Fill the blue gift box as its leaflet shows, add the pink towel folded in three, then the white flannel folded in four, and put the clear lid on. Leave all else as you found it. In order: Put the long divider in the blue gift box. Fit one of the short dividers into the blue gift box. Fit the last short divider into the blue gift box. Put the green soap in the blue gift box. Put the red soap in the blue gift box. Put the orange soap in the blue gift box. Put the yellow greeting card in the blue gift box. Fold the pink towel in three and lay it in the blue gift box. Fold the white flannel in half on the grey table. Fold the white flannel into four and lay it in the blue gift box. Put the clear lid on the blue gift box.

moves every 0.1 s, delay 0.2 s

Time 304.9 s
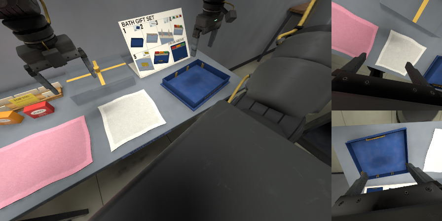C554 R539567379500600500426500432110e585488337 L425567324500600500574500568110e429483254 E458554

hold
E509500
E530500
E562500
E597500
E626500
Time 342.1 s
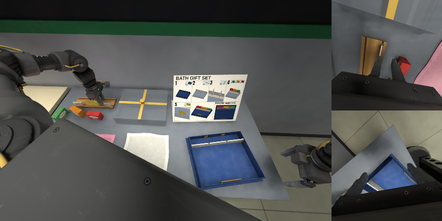C554 R621633272500600500458500409110e653541226 L392651374500600500497500400026e371552325 E525554

L442501509
L442501509
L442501509
L443501509
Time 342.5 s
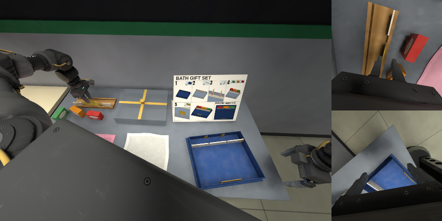C554 R621633272500600500458500409110e653541226 L368651378501600500497500400026e369553323 E525554

L447502508
L462504506
L479507504
L491507502
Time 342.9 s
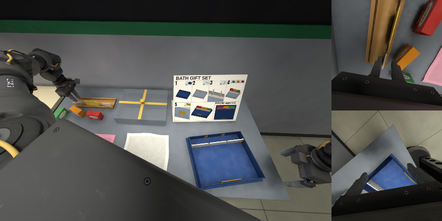C554 R621633272500600500458500409110e654541226 L346651381501600500497500400026e375557329 E525554

L497505500
L500503500500500500500
hold
hold
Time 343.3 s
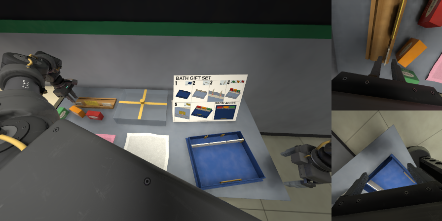C554 R621633272500600500458500409110e653541226 L343654381500600500497500400026e380563333 E525554

hold
L501504500500501500500
L501509499
L501517499
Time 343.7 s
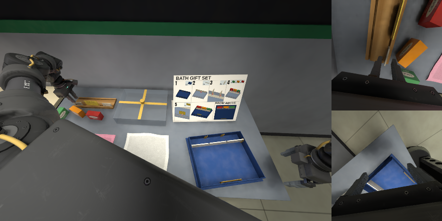C554 R621633271500600500458500409110e653541226 L343654381500600500497500400026e380563333 E525554

L501522499
L501521500
L500515500
L500507500500501500500
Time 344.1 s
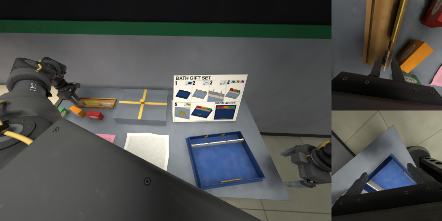C554 R621633272500600500458500409110e653541226 L343661381500600500496500400026e382567334 E525554

hold
hold
hold
L500500500500500501474
hold
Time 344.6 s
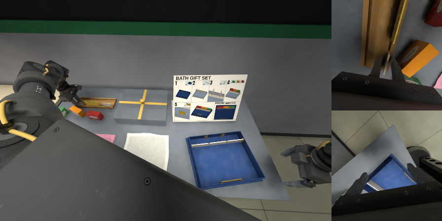C554 R621633272500600500458500409110e653541226 L343664381500600500495500400026e383571334 E525554

hold
hold
hold
hold
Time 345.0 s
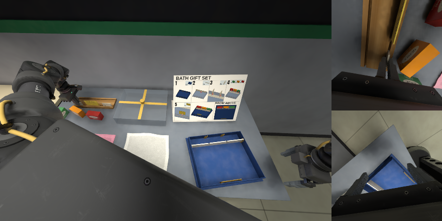C554 R621633272500600500458500409110e653541226 L343664381500600500495500400004e383571334 E525554

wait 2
L500491500
L500482500
L500470500
L500463500
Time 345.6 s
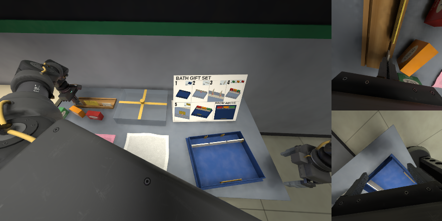C554 R621633271500600500458500409110e653541226 L343662381499600500495500400003e383570334 E525554

L501458499
L504458499
L511463499499503499500
L520469499499508499500
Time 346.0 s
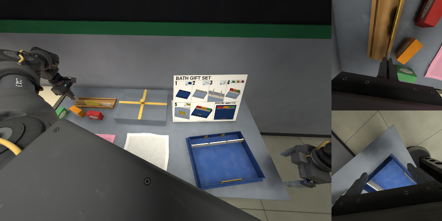C554 R621633272500600500458500409110e653541226 L343647381499600500495500400003e378559332 E525554

L534480498500518500500
L546489497500528500500
L554496497500534500500
L558499497500535500500
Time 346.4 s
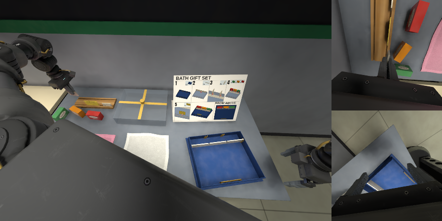C554 R621633271500600500458500409110e653541226 L353637381499600500479500402003e372550326 E525554

L560500497500534499500
L561500495499534499500
L561500493499532499500
Re500500499 L560501490500531499500e508494509
